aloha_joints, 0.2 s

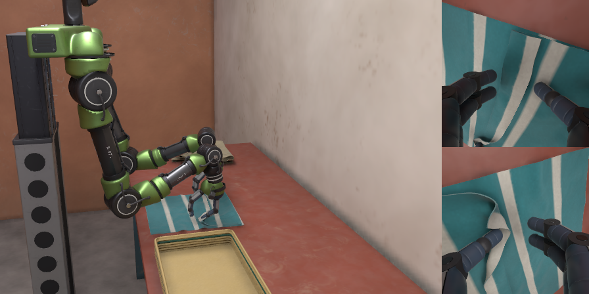R joints -17 5 109 -5 -103 -154, 421 -95 831, -46 10 -88, -87 15 47, 31, tips 0 -24 145, 12 23 147, -12 23 147. L joints -14 10 103 -5 -96 -157, 485 109 830, -37 -10 -92, 91 15 -38, 45, tips 0 32 146, 12 -31 147, -12 -31 147. Torso joints 588. Base. Camera 125 -1623 1539, 23 93 -28, 97 -24 0
[-0.236, 0.174, 1.792, -0.095, -1.668, -2.748, 0.36, 0.000, 0.032, 0.146, 0.012, -0.031, 0.147, -0.012, -0.031, 0.147, -0.292, 0.084, 1.899, -0.080, -1.791, -2.696, 0.24, 0.000, -0.024, 0.145, 0.012, 0.023, 0.147, -0.012, 0.023, 0.147, 0.588, 0.000, 0.000, 0.000]

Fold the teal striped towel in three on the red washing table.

[-0.235, 0.175, 1.789, -0.095, -1.667, -2.748, 0.38, 0.000, 0.034, 0.146, 0.012, -0.031, 0.147, -0.012, -0.031, 0.147, -0.297, 0.077, 1.906, -0.081, -1.793, -2.691, 0.24, 0.000, -0.025, 0.145, 0.012, 0.024, 0.146, -0.012, 0.024, 0.147, 0.588, 0.000, 0.000, 0.000]
